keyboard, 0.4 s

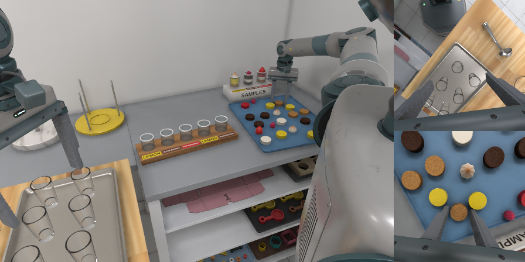R 380 614 1150, 0 100 0, -96 0 29, 51. L -270 323 319, 0 100 0, -37 0 -93, 128. Base. Camera 637, -2 56 83, 100 4 0

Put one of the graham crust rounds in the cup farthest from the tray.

R> a1 x11
